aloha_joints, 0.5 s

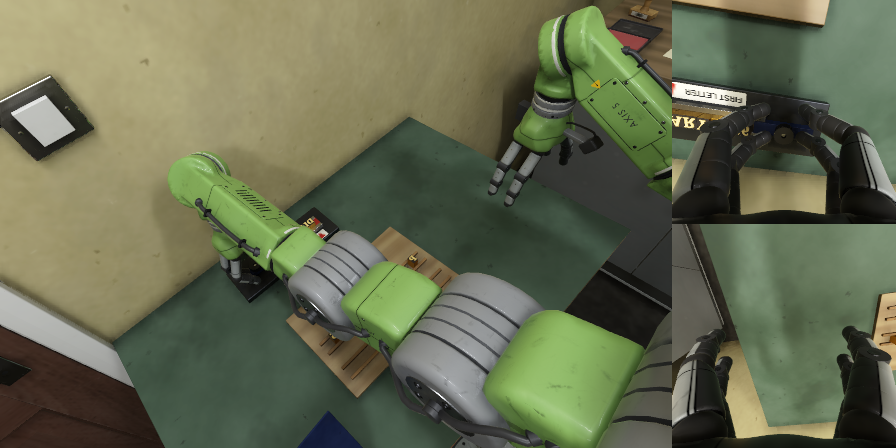R joints -2 -38 90 65 106 164 18, 421 -183 130, 0 0 -100, 0 100 0, 126, tips 18 -74 147, 18 74 147, -18 74 147, -18 -74 147. L joints 12 51 5 39 137 124 49, 648 315 46, -8 -2 -100, -24 97 0, 30, tips 19 23 146, 18 -23 147, -18 -23 146, -18 23 147. Torso joints 741. Base. Camera 160 336 703, 56 -25 -79, -57 -81 -16
[0.207, 0.896, 0.083, 0.680, 2.396, 2.157, 0.855, 0.24, 0.019, 0.023, 0.146, 0.018, -0.023, 0.147, -0.018, -0.023, 0.146, -0.018, 0.023, 0.147, -0.041, -0.661, 1.579, 1.142, 1.853, 2.854, 0.323, 1.00, 0.018, -0.074, 0.147, 0.018, 0.074, 0.147, -0.018, 0.074, 0.147, -0.018, -0.074, 0.147, 0.741, 0.000, 0.000, 0.000]

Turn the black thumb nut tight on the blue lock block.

[0.209, 0.909, 0.047, 0.701, 2.427, 2.149, 1.205, 0.24, 0.019, 0.023, 0.146, 0.018, -0.023, 0.147, -0.018, -0.023, 0.146, -0.018, 0.023, 0.147, -0.041, -0.661, 1.579, 1.142, 1.853, 2.854, 0.323, 1.00, 0.018, -0.074, 0.147, 0.018, 0.074, 0.147, -0.018, 0.074, 0.147, -0.018, -0.074, 0.147, 0.741, 0.000, 0.000, 0.000]
